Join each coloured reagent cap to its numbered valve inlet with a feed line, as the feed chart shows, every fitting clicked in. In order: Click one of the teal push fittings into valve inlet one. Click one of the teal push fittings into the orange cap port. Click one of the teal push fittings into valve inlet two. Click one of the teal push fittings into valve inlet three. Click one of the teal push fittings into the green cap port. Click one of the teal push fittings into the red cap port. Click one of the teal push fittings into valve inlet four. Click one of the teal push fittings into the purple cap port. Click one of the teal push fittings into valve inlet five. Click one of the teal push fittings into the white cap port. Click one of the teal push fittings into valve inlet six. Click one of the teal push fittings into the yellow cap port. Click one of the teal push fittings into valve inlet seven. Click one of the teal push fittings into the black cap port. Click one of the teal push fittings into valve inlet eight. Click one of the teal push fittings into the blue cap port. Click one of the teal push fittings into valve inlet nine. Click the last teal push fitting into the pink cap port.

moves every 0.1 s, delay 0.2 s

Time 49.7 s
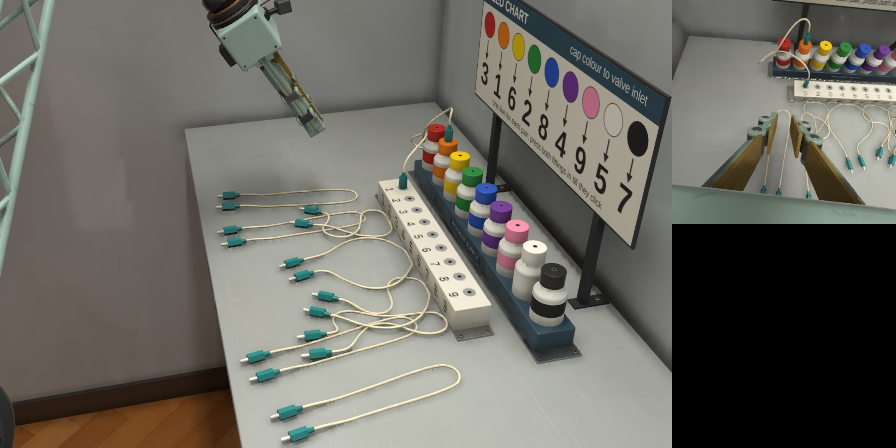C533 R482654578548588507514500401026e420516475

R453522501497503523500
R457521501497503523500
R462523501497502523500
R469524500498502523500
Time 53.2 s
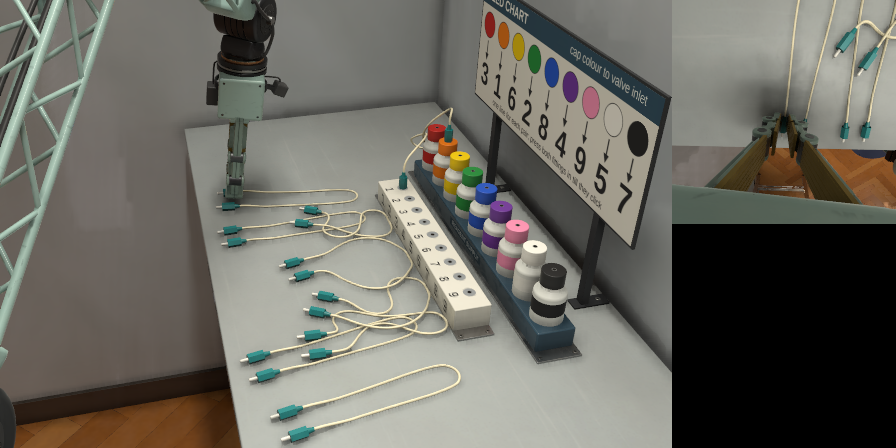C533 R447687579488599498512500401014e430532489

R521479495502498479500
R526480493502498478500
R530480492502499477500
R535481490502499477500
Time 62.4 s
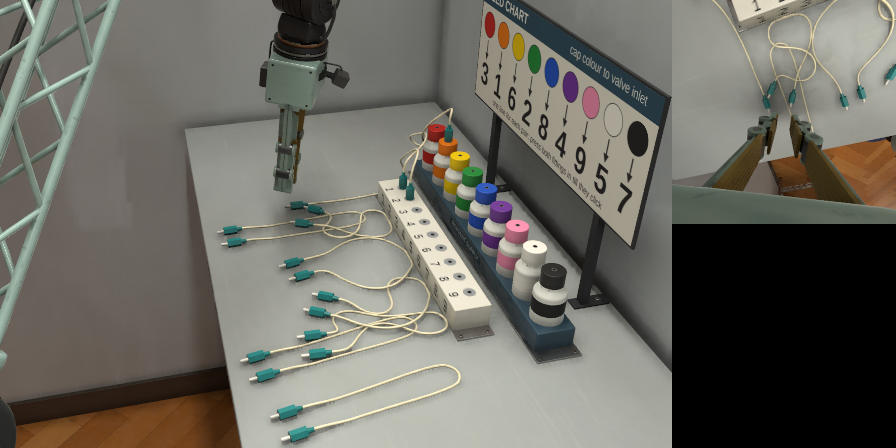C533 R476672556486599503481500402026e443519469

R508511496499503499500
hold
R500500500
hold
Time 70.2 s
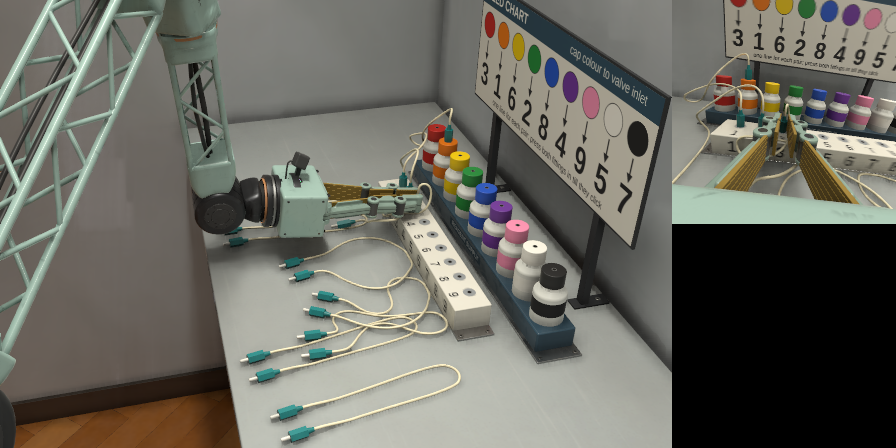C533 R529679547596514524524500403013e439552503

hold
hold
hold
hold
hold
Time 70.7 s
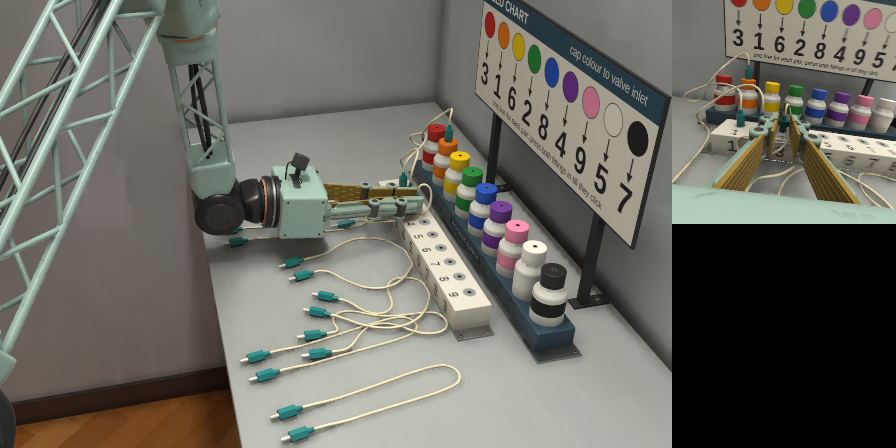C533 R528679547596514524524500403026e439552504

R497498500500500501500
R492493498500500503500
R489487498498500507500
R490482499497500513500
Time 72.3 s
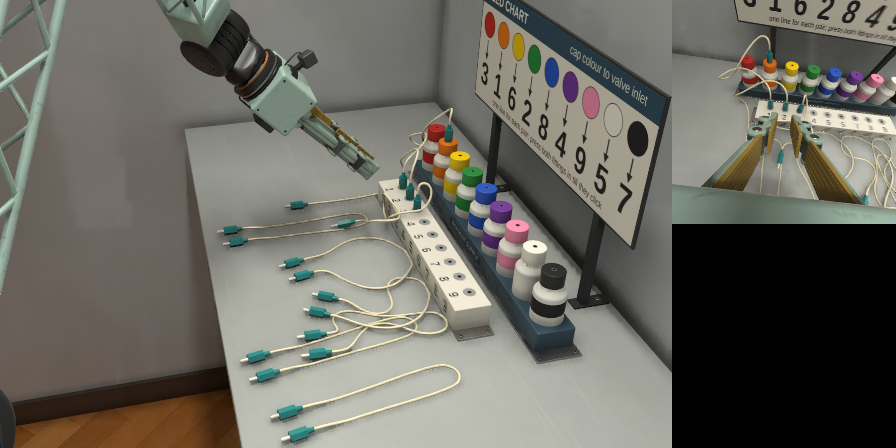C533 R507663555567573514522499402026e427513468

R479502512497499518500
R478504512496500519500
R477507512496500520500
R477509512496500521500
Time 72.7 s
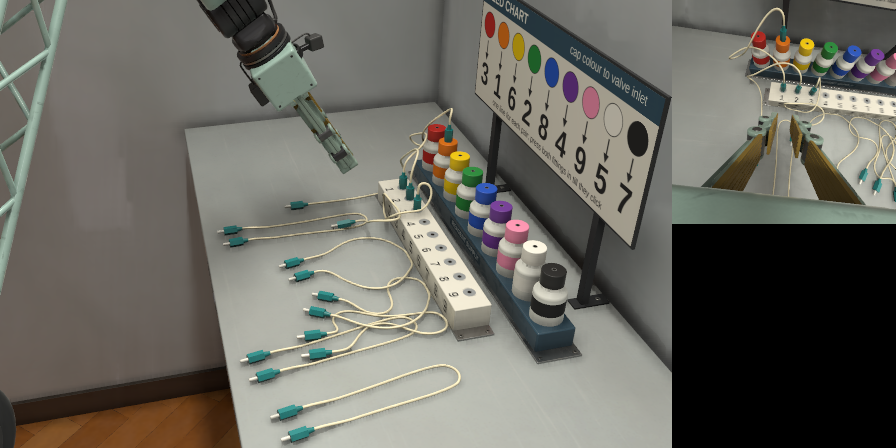C533 R498663560548587511523500403026e428512467

R479511511496500521500
R480513511496500521500
R482514509496500521500
R485516507496500521500
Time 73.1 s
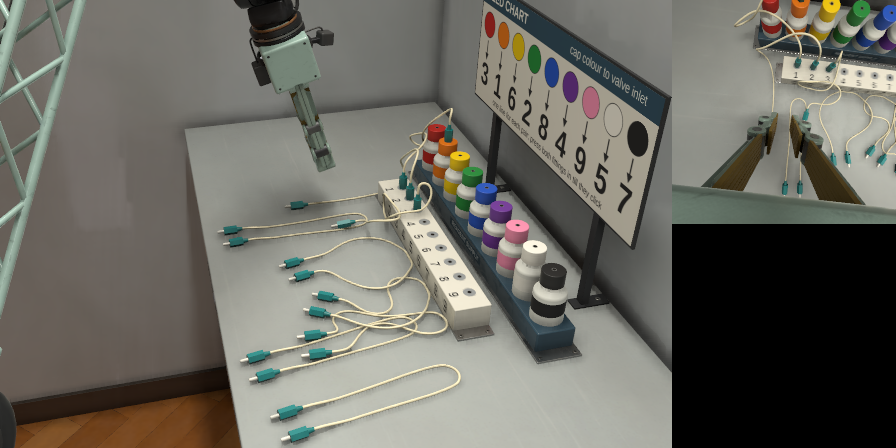C533 R489665566524597505522500402026e433516470

R488517505496500521500
R491517504497501518500
R494517502498501512500
R496513500499500507500
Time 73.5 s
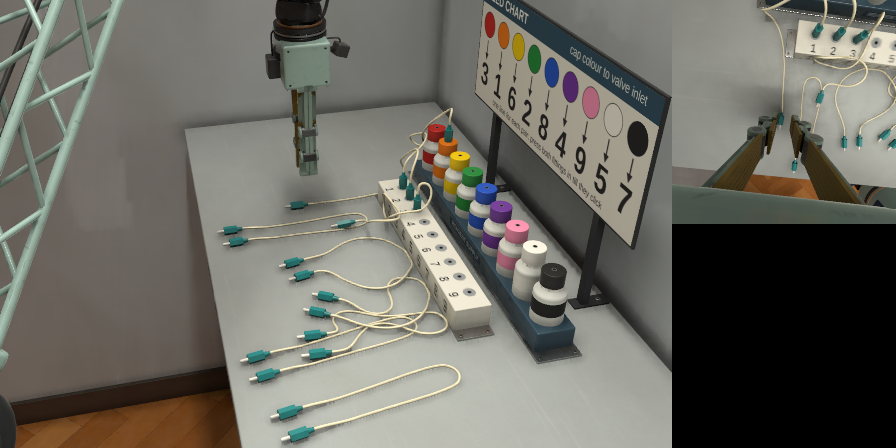C533 R482670569498600499522499403026e443525478

hold
hold
hold
R500501500
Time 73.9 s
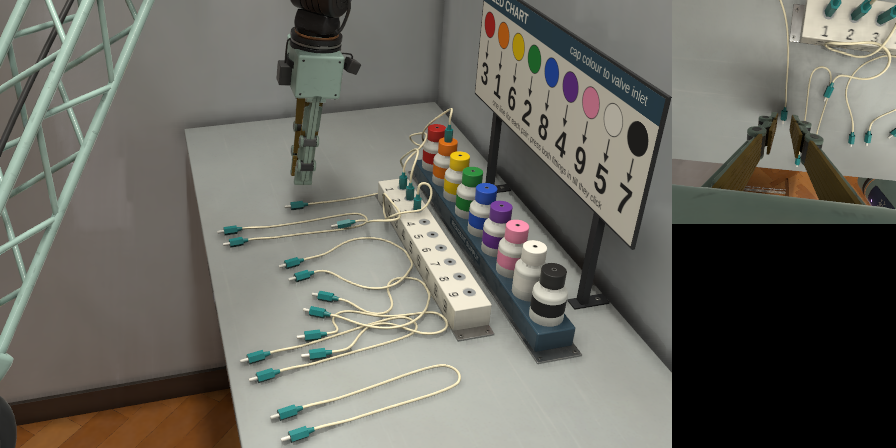C533 R481675570487599497522500402026e448530481

hold
hold
R499512500
R499523500500499500500
R500531500
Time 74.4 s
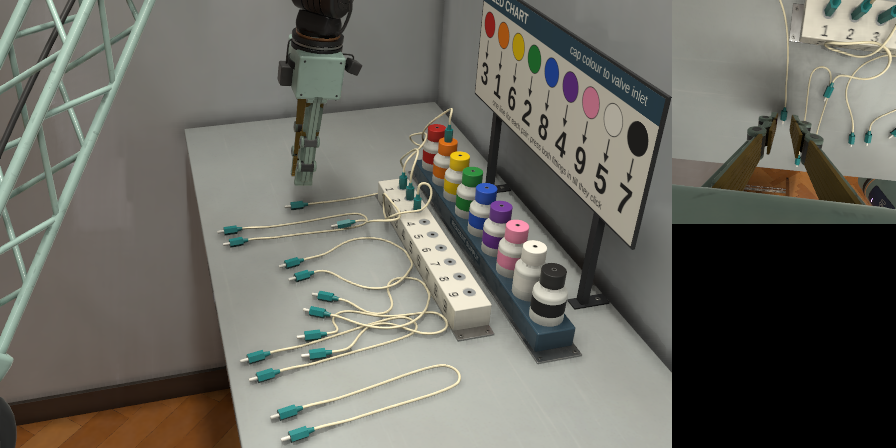C533 R481675570487599497522500402026e448530481

R500528499
R500523500
R499518500
R500509500
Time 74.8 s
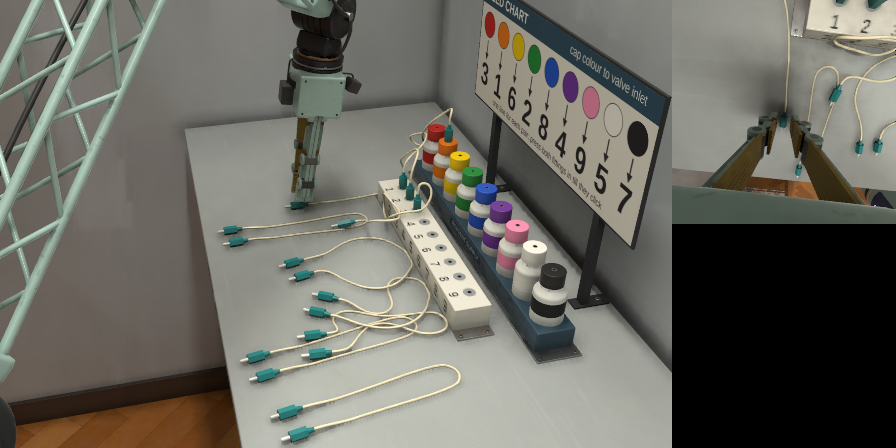C533 R481685570486599496523500403026e450535485

R500503500
hold
R500501500500500500490
R500501500500500500490
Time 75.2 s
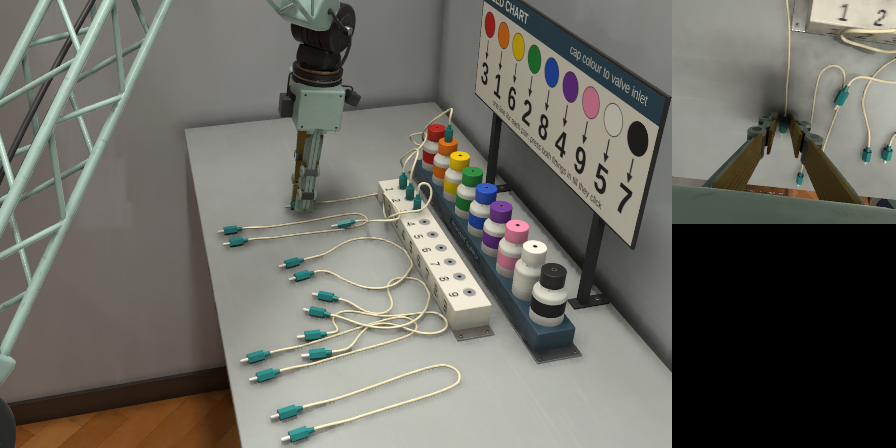C533 R480690570487599497523500403026e450537486

R500501500500500500490
hold
R500501500500500500484
hold
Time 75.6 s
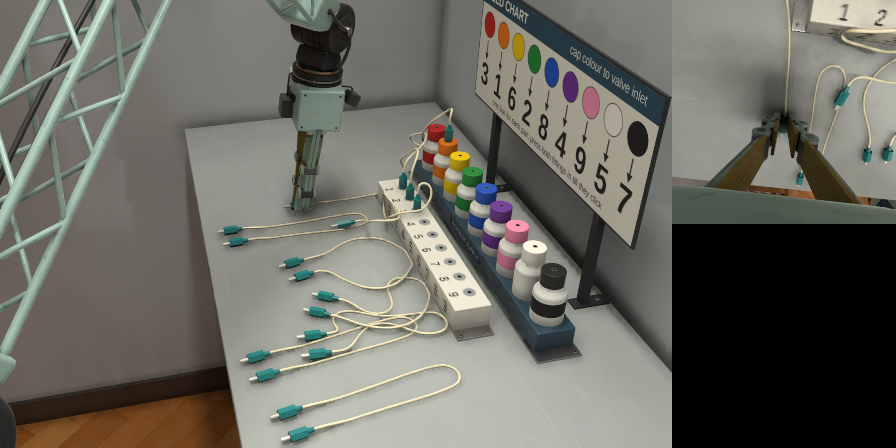C533 R480690570487599497523500403016e450537486

hold
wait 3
R501489500500500499500
R502478499501500497500
R505467498502500491500
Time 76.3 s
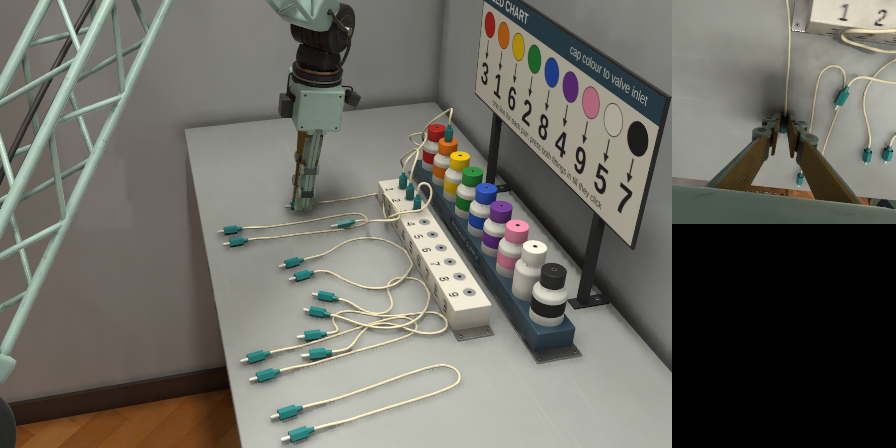C533 R480690570487599497523500403014e450537486

R508466497503500485500
R513466496503500481500
R519466494503500479500
R524468493504500479500
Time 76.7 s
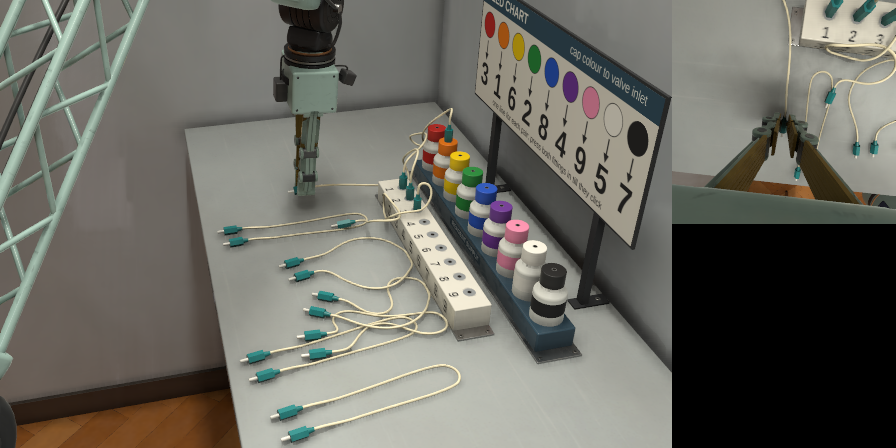C533 R482679569497600500523501403014e445528480

R528469491504500479500
R531470490504499479500
R533471490503500478500
R536473488504500478500
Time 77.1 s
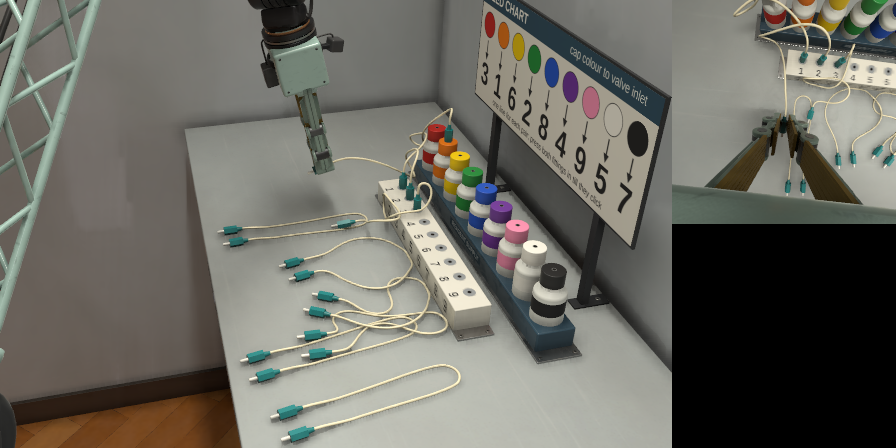C533 R492666566523597507523501403014e436517471

R538475487504501478500
R539478487504500478500
R538481489504500479500
R538484489504501479500
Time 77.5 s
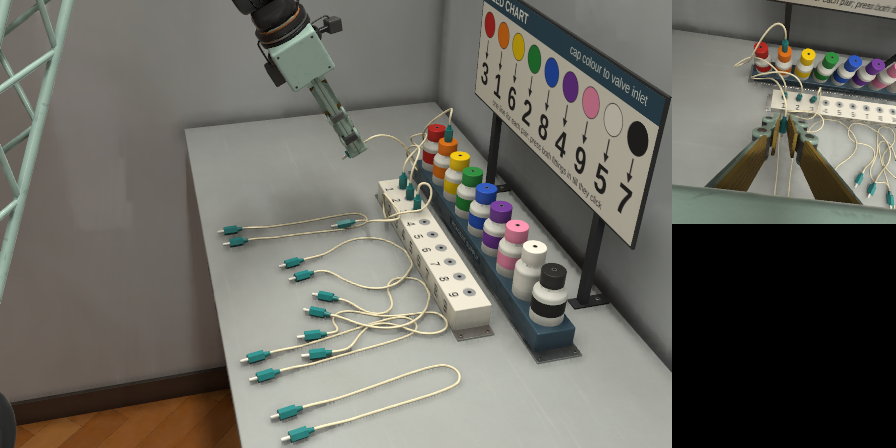C533 R506655561548587513524501403015e431510463

R537485488504501480500
R537487488504500479500
R538489488504500479500
R538492489504500479500
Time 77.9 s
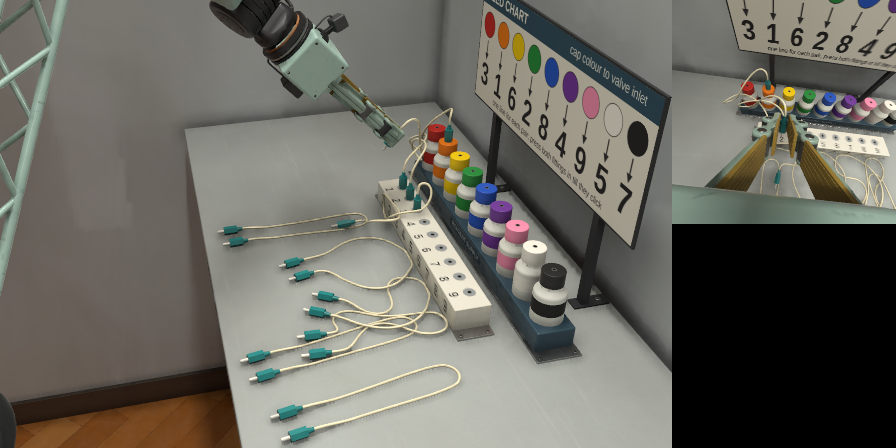C533 R521648557569570517524500403015e431509461

R536495489505501479500
R533498490505501478500
R532501491505500477500
R529506492505500478500
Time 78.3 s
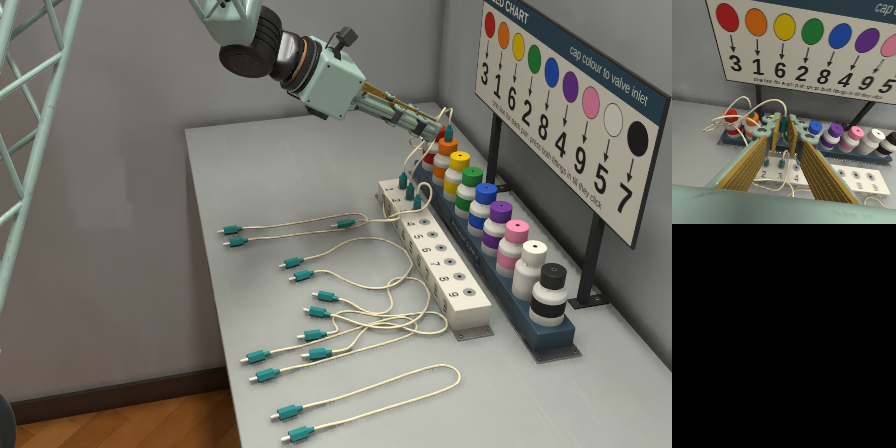C533 R537645552584549521524500403015e435512465

R525511494505500479500
R520515496504501483500
R515521497502501490500
R509518498
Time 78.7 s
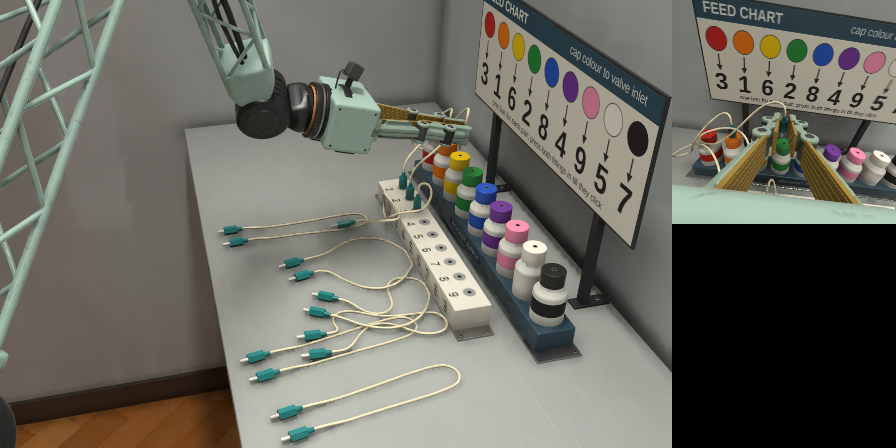C533 R548646548594523524525500403015e444524476

R503510499
R500503500500500500500
hold
hold
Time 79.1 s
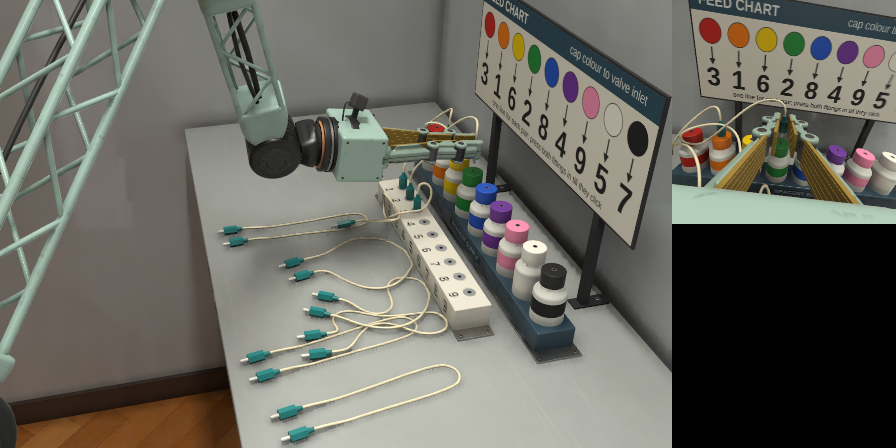C533 R553653548596514524524500403015e450533483

hold
R501506500
R501511500500500499500
R501513500
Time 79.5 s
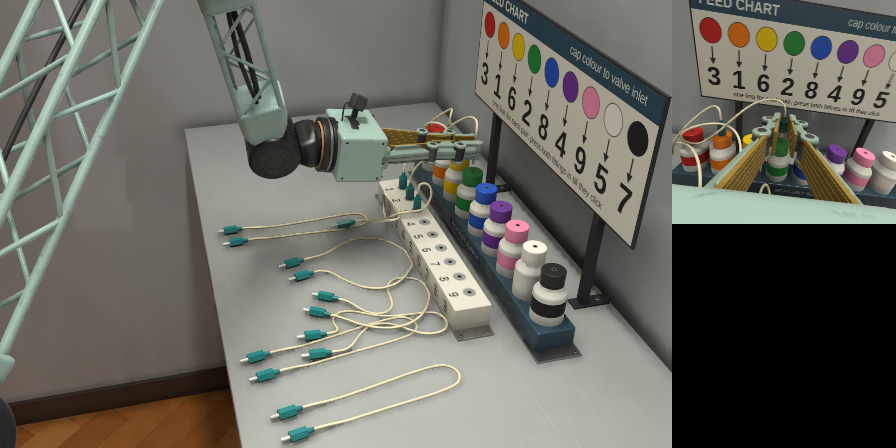C533 R552653548596514524524500403015e450533483

R500510500
R500505500
hold
hold
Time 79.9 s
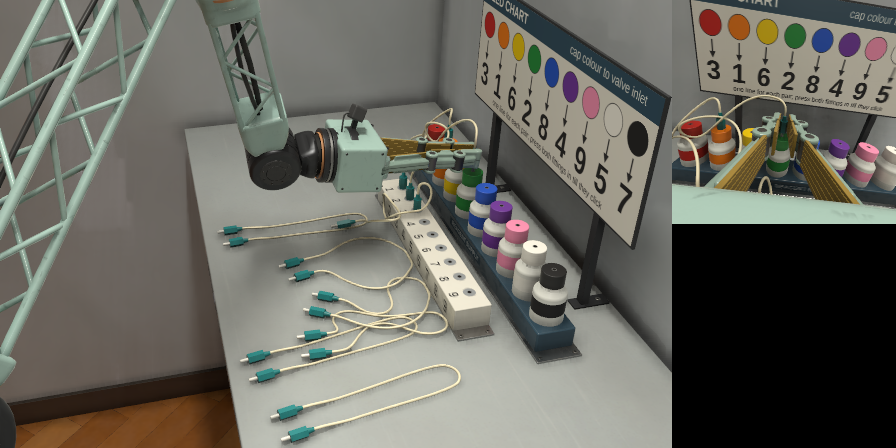C533 R553657548596513524524500403015e451537486

R501506500500500500500
R500509500
R501512500
R501513500
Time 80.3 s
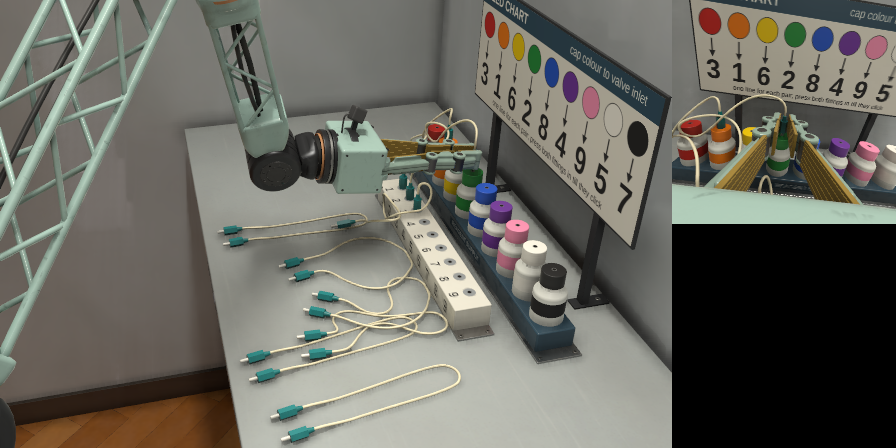C533 R553658548596513524524500403015e451538487

hold
hold
R501503500
R501499500
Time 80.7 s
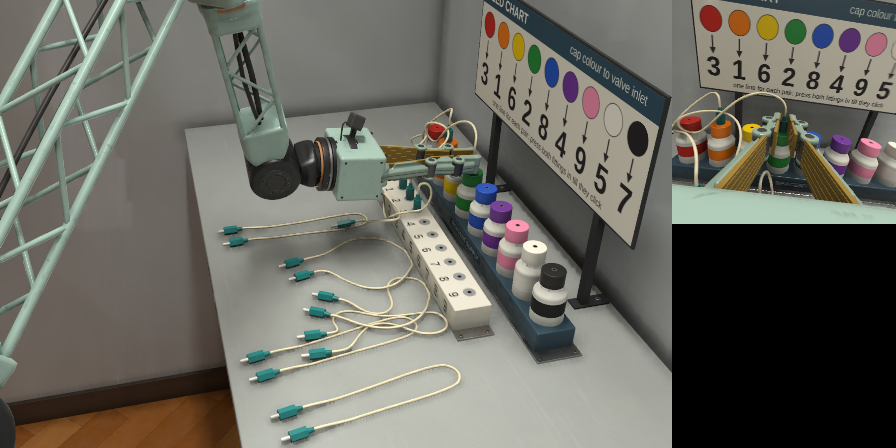C533 R552660548597511524524500403015e452540489

hold
hold
hold
R500501500
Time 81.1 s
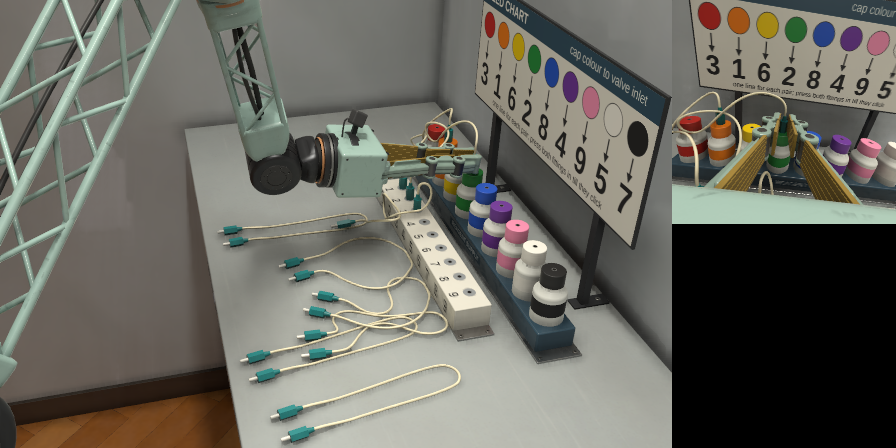C533 R553659548596513524524500403015e452539488

hold
hold
R501501500500500501511
hold
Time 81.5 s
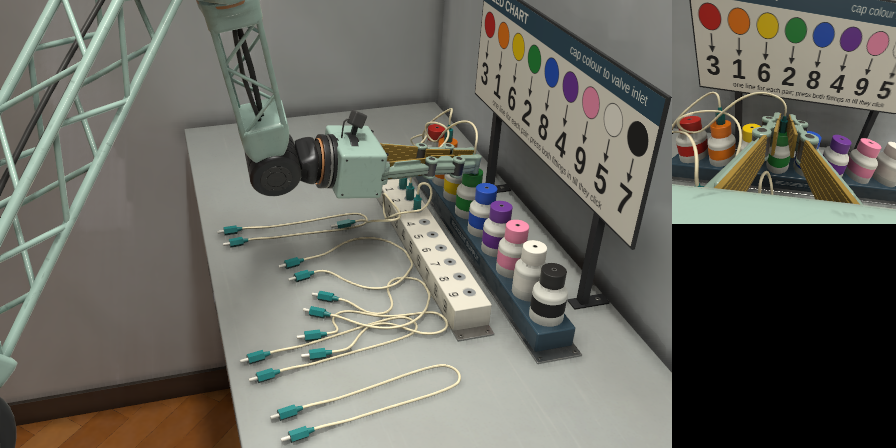C533 R553659548596512524524500403015e452539488

hold
hold
R497497500
R492493499499500502500
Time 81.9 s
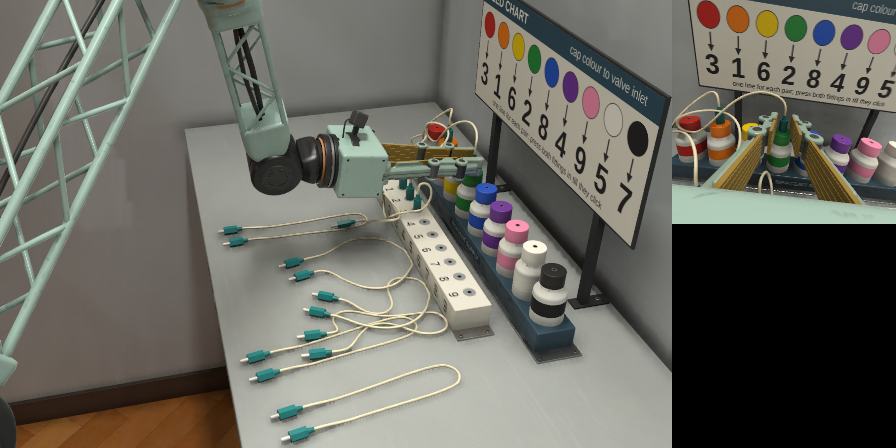C533 R553660548596513524524500403026e452539488

R488487498498499507500
R489483498497499513500
R490482499496499518500
R487484501495498520500
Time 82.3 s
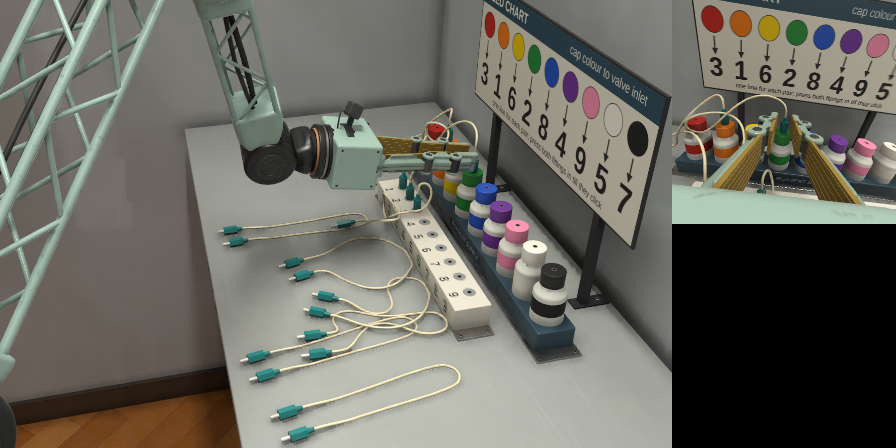C533 R549656547595519524525500403026e449534485

R483487501494497521500
R480492502494497521500
R479495503494497521500
R478498504495498520500
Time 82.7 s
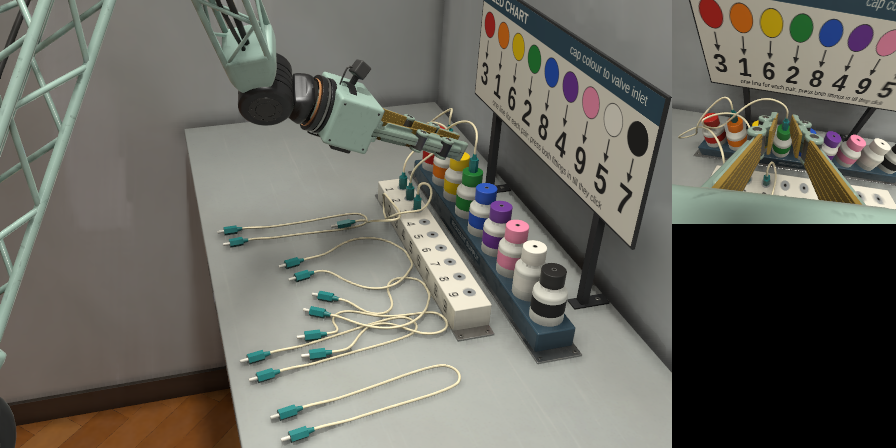C533 R544651547587544524527499404026e442518469

R479500503495498519500
R479503504495498517500
R480505504496498516500
R480507504496498516500
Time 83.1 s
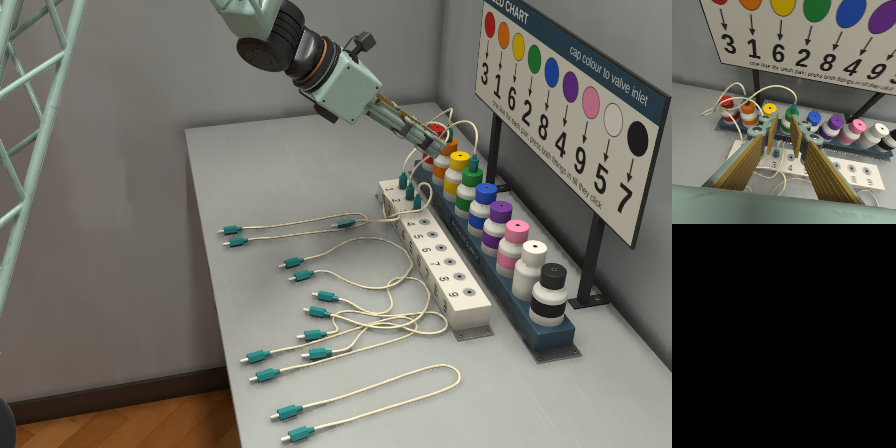C533 R535650549572565522530499404026e438509458

R482508502496498515500
R482509502495498515500
R481511502495498515500
R480512503495498516500
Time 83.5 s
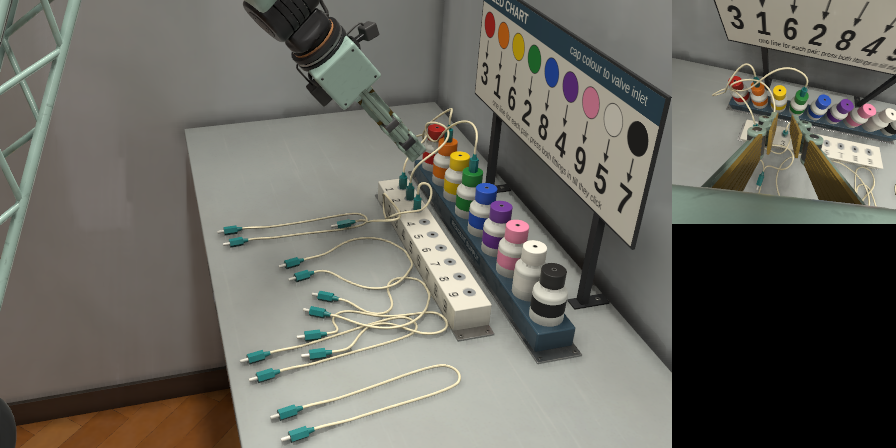C533 R527652550558579519532500405026e437507455

R479515503494498517500
R477517503493498518500
R476520503493498520500
R476520503493498521500
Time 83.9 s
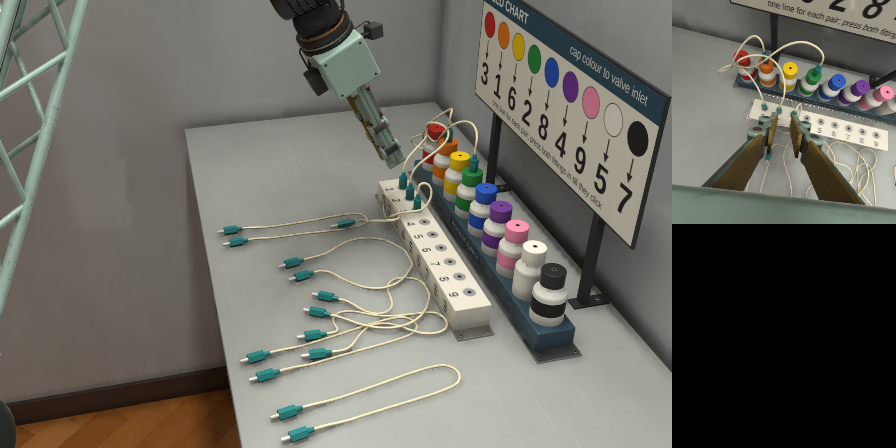C533 R518657552540591514534499406026e440508456

R479522503493498521500
R481522502493498520500
R483523501493498520500
R486522500493498520500
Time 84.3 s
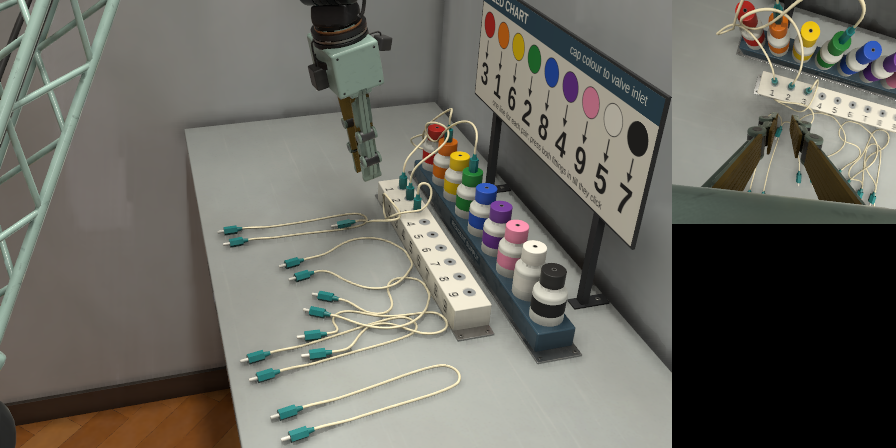C533 R509664553515599505537499407026e446514462

R490521500493498518500
R493519500495498513500
R495516499497499508500
R498510498
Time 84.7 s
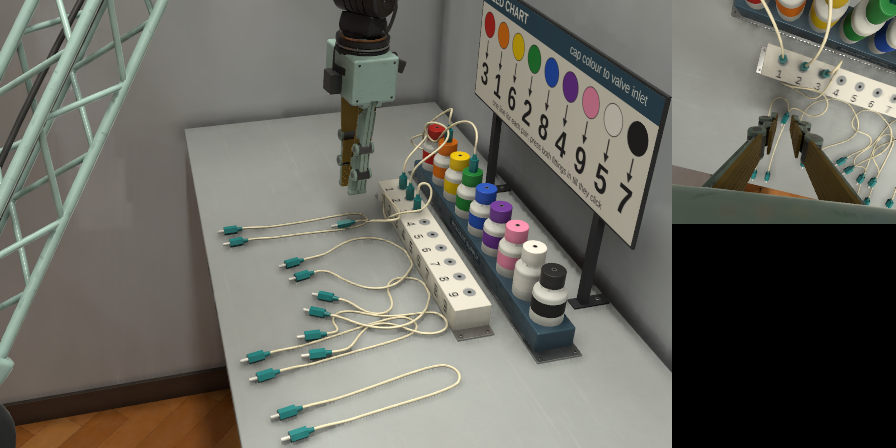C533 R504672554492600496540500408026e456525471

hold
hold
hold
hold
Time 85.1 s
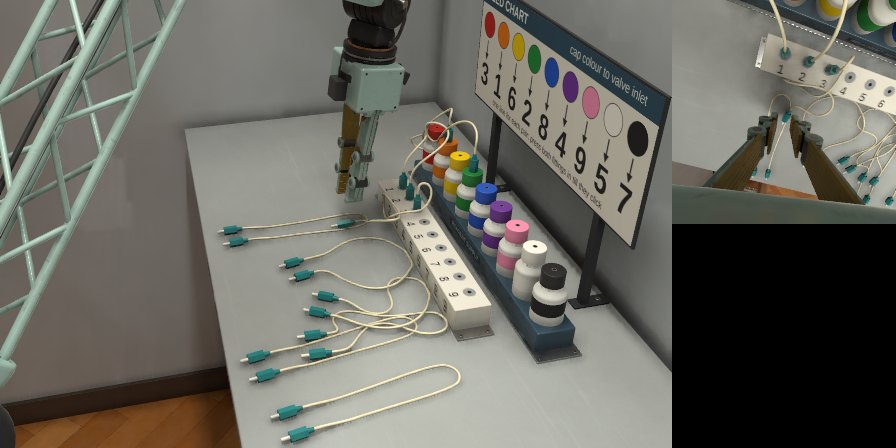C533 R503675554487599494541500409026e460530474

R500501500500504500500
R500503499500508500500
R500508497500512500500
R499513495500514500500
R499517494500515500500
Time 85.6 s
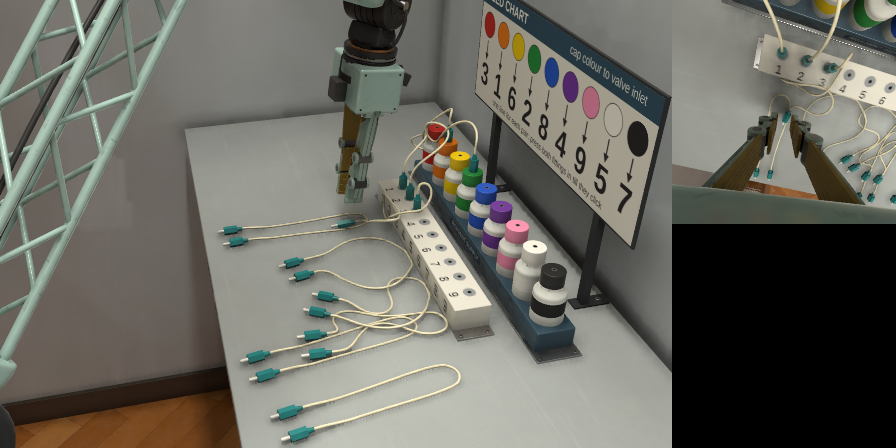C533 R503676554487599495536500407026e460530474

R499519494500514500500
R500520496501511500500
R500520497500506500500
R500518498
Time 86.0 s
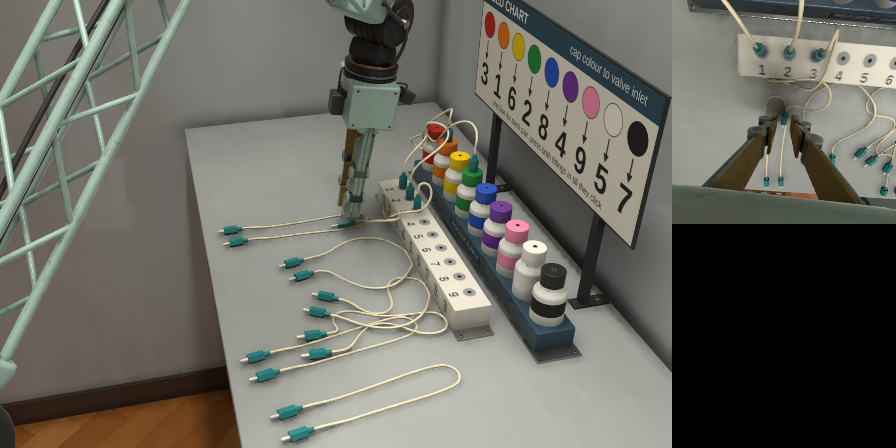C533 R503682552486599497516500401026e462530473

R500515500
R500508500
hold
hold
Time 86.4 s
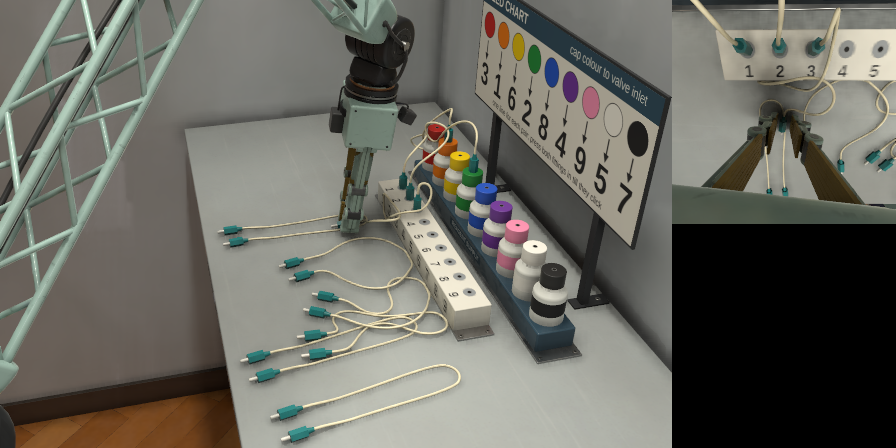C533 R503690551486599498511499401026e463533475

R500501500500500500474
hold
hold
hold
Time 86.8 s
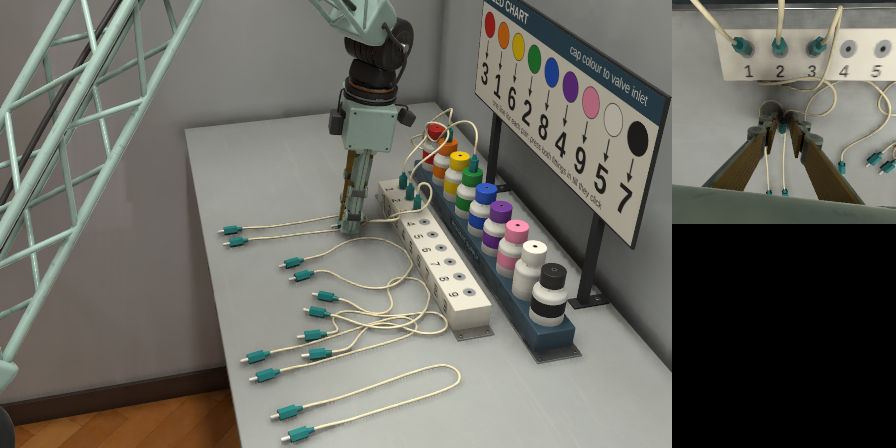C533 R503690551486599498511500401025e463533475

hold
hold
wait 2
R500490500500500499500
R500478501501500497500
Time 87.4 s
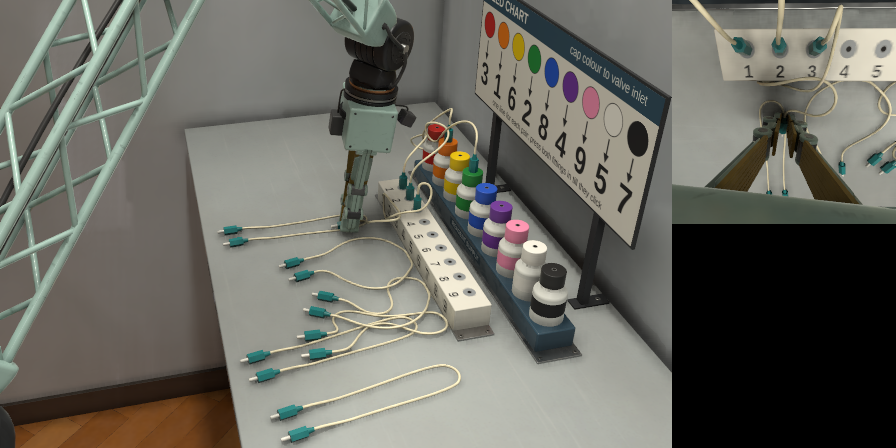C533 R503690551486599498511500401013e463533475

R502467503501500491500
R505466505501499485500
R507467509501498481500
R510467511501498479500
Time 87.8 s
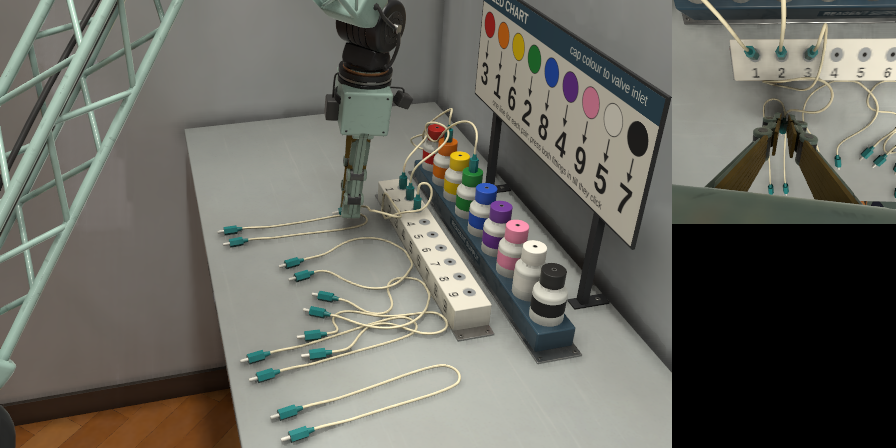C533 R504681552493600500511501401013e460528472

R512468515502498478500
R515469517502498478500
R516471520502498478500
R518473522502498478500
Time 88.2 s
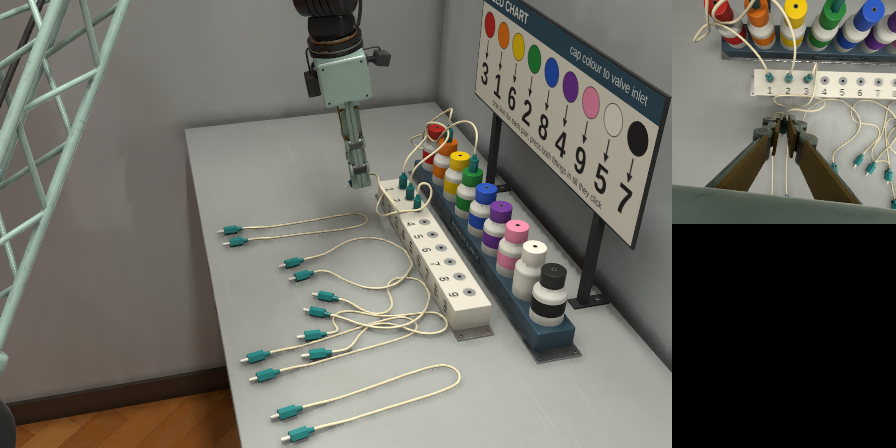C533 R508668556520598503514500401012e447519468

R519474524503499478500
R520475524504499478500
R521477525504498478500
R522479526504498477500
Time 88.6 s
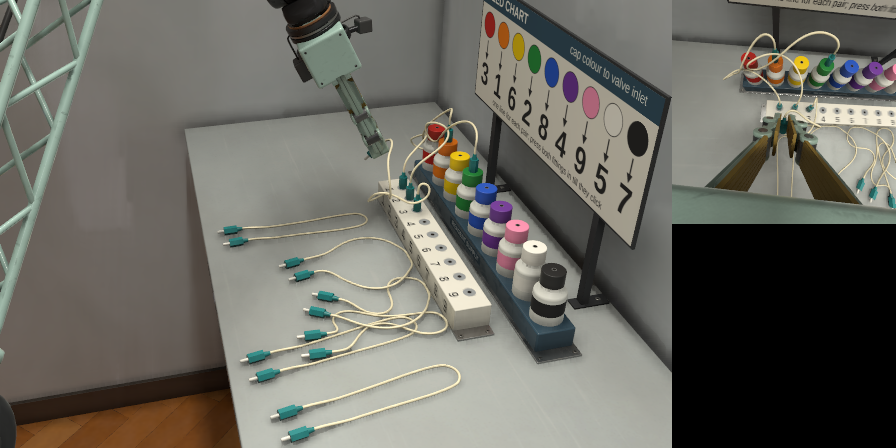C533 R515657565546589507515500401012e438516469

R522483527504498477500
R521484527504498477500
R521486527504497478500
R521488526504497478500
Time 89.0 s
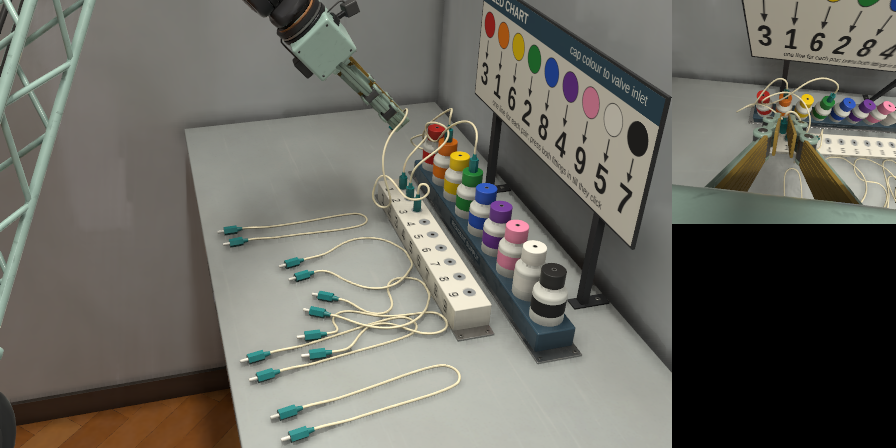C533 R524649575568572512518500402012e434519474

R521491524505498477500
R519494523505498477500
R517498522505497477500
R517501520505497478500
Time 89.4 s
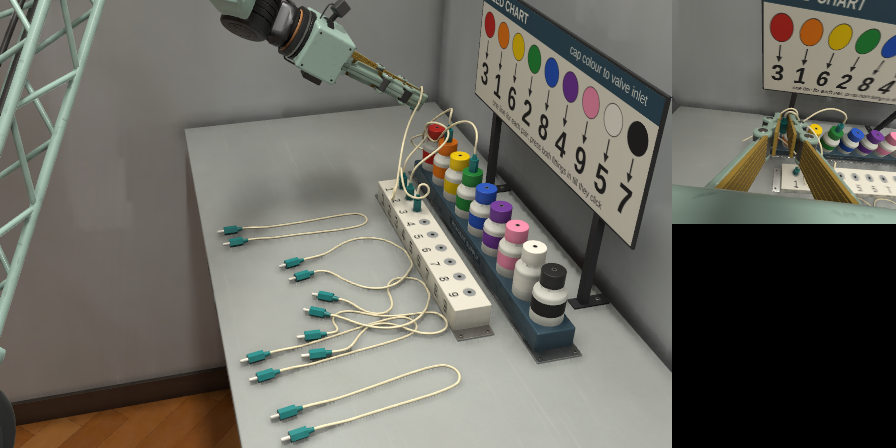C533 R533644585585551517520500402012e433525482

R515505518505497478500
R514510516505498479500
R510519512504498485500
R507527507502499491500
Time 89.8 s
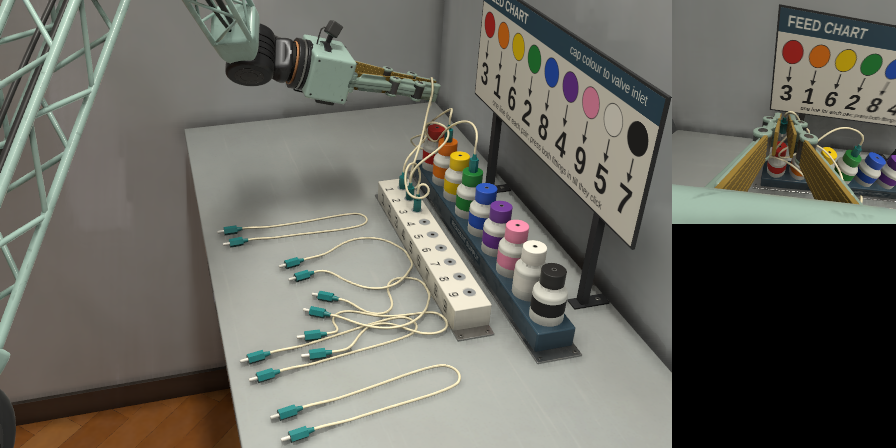C533 R539645593594525522523499403012e434537493

R501526498501499496500
R495521490
R490511481
R489504479
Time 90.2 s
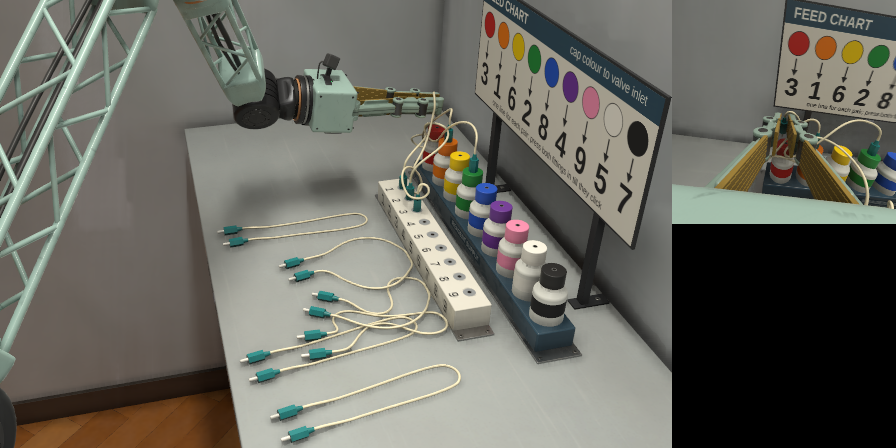C533 R541654594596513523524500403012e437550503

R494498487
R502496499
R510497510499502501500
R512497514
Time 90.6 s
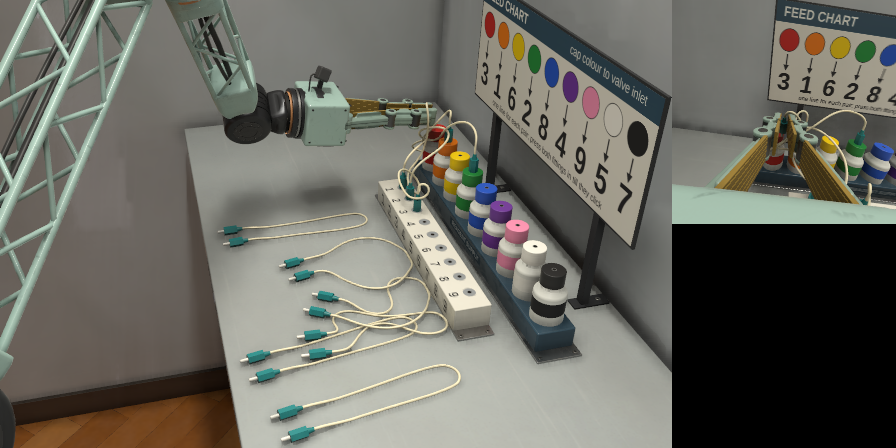C533 R538655588596513525525500403012e436548501

R508499510
R503499504
hold
hold
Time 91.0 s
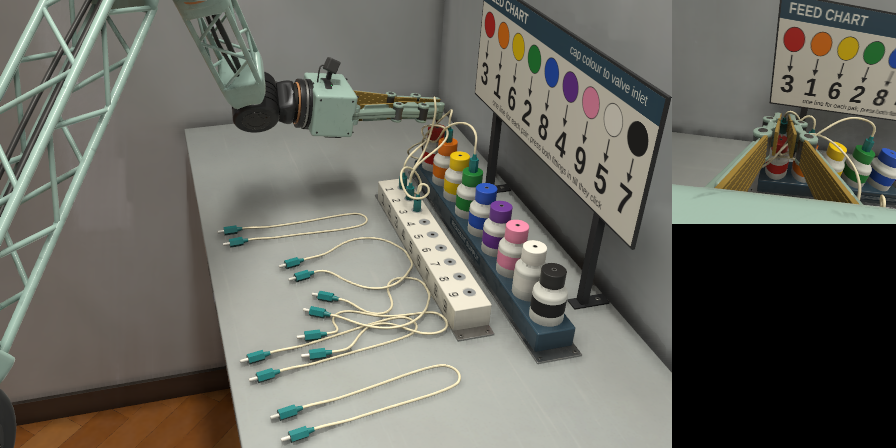C533 R541654592596514523523499403012e437550503

hold
hold
R500501500500500502500
R501501501499500504500
R502501500499500506500
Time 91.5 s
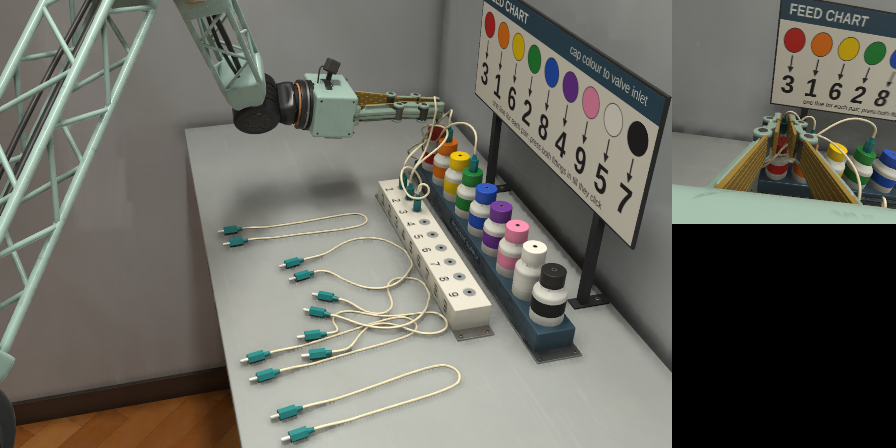C533 R541654592596514524524500403012e438550502

R502501500499500507500
R501500500499500506500
R501501501498500506500
R501504501
